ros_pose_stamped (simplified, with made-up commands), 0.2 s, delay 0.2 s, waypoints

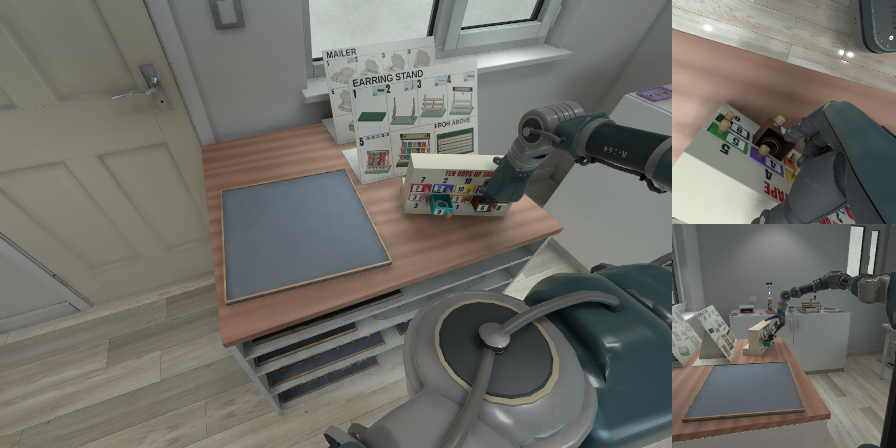R 163 -734 957, 48 -63 -61, -37 48 -79, 60, tips 15 -6 124, 15 93 127, 7 44 75, -10 40 66, -21 39 60. Base. Head -50 48. Camera 100 -67 1421, 43 -51 -74, -77 -64 0
pose: {position: {x: 0.1629, y: -0.7338, z: 0.9568}, orientation: {x: -0.287, y: 0.850, z: -0.419, w: 0.143}}
gripper: {position: 0.0602}
thumb: {thumb_x: 0.0146, thumb_y: -0.0065, thumb_z: 0.1244}
index: {index_x: 0.0149, index_y: 0.0934, index_z: 0.1271}
middle: {middle_x: 0.0066, middle_y: 0.0440, middle_z: 0.0746}
ring: {ring_x: -0.0097, ring_y: 0.0400, ring_z: 0.0664}
little: {little_x: -0.0209, little_y: 0.0391, little_z: 0.0598}
base: {forward: 0.0000, left: 0.0000, turn_left: 0.000}
head: {pan: -0.872, tilt: 0.833}

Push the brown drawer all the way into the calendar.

pose: {position: {x: 0.1628, y: -0.7325, z: 0.9563}, orientation: {x: -0.288, y: 0.853, z: -0.412, w: 0.141}}
gripper: {position: 0.0426}
thumb: {thumb_x: 0.0152, thumb_y: 0.0112, thumb_z: 0.1267}
index: {index_x: 0.0154, index_y: 0.0839, index_z: 0.1282}
middle: {middle_x: 0.0066, middle_y: 0.0435, middle_z: 0.0719}
ring: {ring_x: -0.0097, ring_y: 0.0400, ring_z: 0.0636}
little: {little_x: -0.0212, little_y: 0.0396, little_z: 0.0575}
base: {forward: 0.0002, left: -0.0002, turn_left: 0.001}
head: {pan: -0.865, tilt: 0.834}
